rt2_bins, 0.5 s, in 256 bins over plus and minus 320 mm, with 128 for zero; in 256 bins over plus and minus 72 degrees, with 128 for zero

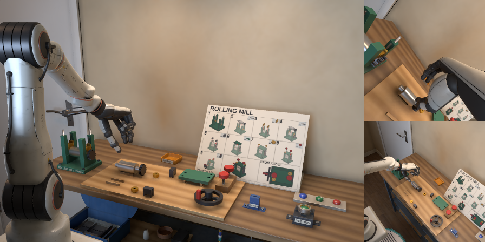R 605 126 141, 16 -31 -94, 98 14 12, 62, tips 21 25 177, 34 108 178, 9 108 178, -14 57 94, -30 55 85. Base. Camera -454 -642 609, 87 41 -28, 43 -90 0

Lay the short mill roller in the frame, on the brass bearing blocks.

0 128 119 111 128 124 117 138 128 128 128 128 128 128 128 128 128 128 128 128 128 128 128 128 128 128
